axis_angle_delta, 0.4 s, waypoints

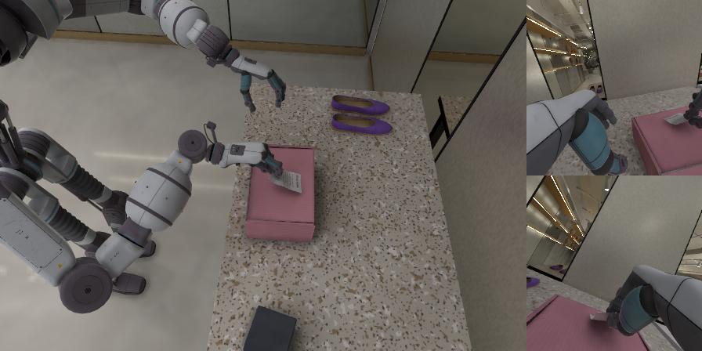R 747 4 183, 64 4 -77, 76 -15 63, 0, tips 21 45 153, 30 59 154, 5 67 154. L 697 239 217, 27 -40 -87, -96 -13 -24, 66, tips 21 -15 153, 30 -101 155, 6 -101 154. Base. Camera 774 -646 1107, -5 56 -83, 100 9 0

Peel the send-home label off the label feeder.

right position: 0.0 0.0 -0.4; rotation: 0.98 0.02 0.18 6.8; thumb: 0.1 0.9 -0.3; index: 0.0 -0.1 0.0; middle: 0.0 -0.2 -0.1
left position: 0.0 0.0 0.0; thumb: 0.0 -0.1 0.0; index: 0.0 -0.1 -0.1; middle: 0.0 0.1 0.0
base: 0.0 0.0 0.0
